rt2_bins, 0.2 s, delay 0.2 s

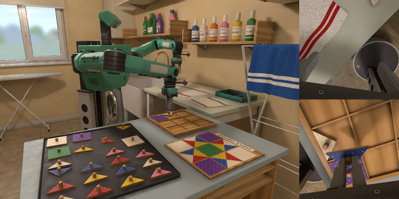R 558 -55 84, -1 -1 -100, 78 -63 0, 11. L 406 413 221, 0 0 -100, 0 -100 0, 110. Base. Camera 1021 -1093 439, -48 84 -26, 87 50 -1

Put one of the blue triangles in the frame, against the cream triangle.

0 130 139 121 129 128 136 255 128 128 128 128 128 128 0 128 128 128
